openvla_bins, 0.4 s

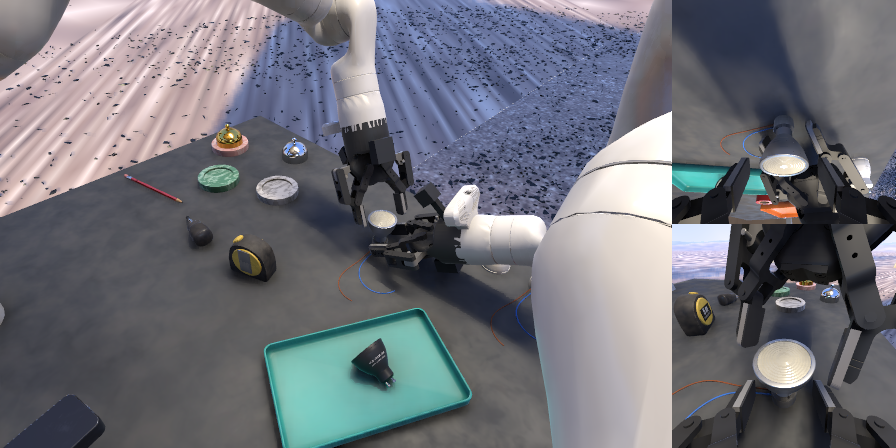R 93 26 734, -75 2 67, 56 -53 64, 60. L 76 -23 714, 22 95 22, 89 -28 36, 70. Camera 516, 2 -77 -64

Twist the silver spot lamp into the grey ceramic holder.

128 128 128 128 128 128 180 125 112 122 128 128 128 210
